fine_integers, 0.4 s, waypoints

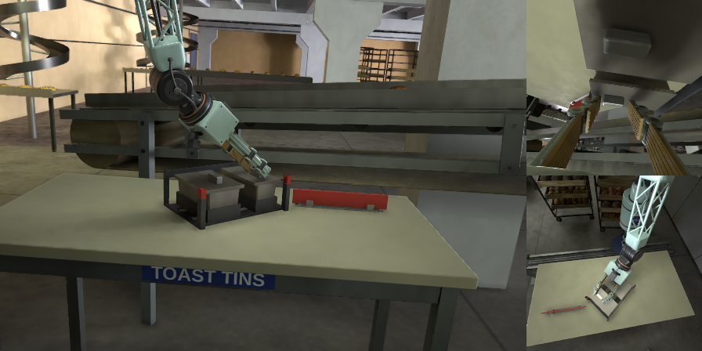R 853 -446 122, 48 -58 -66, 76 65 -1, 62. Base. Camera -323 -491 423, 96 1 -27, 3 -100 6
85260,-44631,12243,9776,21168,-4506,6171,0,0,0

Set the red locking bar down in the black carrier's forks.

87046,-47637,15453,11066,20642,-4981,6154,2,-3,-1
